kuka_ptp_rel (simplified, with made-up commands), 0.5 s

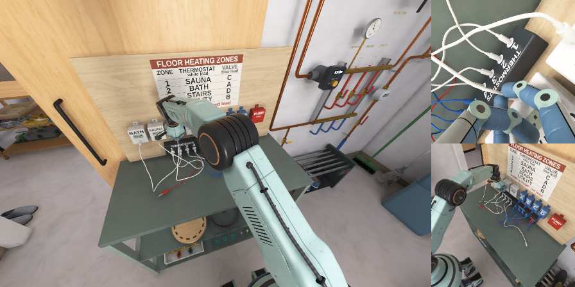R joints -20 43 57 -12 53 24, 685 215 189, 37 1 -93, 93 0 37, 14, tips 0 28 102, 8 2 145, -8 2 145. Torso joints 277. Base. Camera 53 186 684, 72 -21 -66, -29 -96 0

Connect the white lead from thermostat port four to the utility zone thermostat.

PTP_REL {A1 0.22, A2 2.69, A3 -4.55, A4 0.42, A5 1.84, A6 -0.73}
GRIP(0.1)
